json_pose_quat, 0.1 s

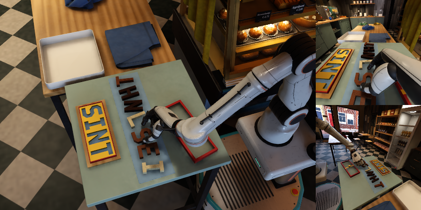R 619 -137 899, 56 -13 -82, -22 -98 1, 37, tips 21 26 177, 21 106 178, 9 62 105, -14 57 93, -31 56 84. Base. Camera 783 479 1995, -19 -54 -82, -95 31 2
{"arm": {"position": [0.619, -0.137, 0.899], "rotation": [0.038, 0.947, -0.105, 0.300], "gripper": 0.037, "thumb": [0.021, 0.026, 0.177], "index": [0.021, 0.106, 0.178], "middle": [0.009, 0.062, 0.105], "ring": [-0.014, 0.057, 0.093], "little": [-0.031, 0.056, 0.084]}, "base": [0.000, 0.000, 0.000]}

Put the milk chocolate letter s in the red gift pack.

{"arm": {"position": [0.620, -0.136, 0.900], "rotation": [0.043, 0.945, -0.123, 0.299], "little": [-0.030, 0.056, 0.084]}}
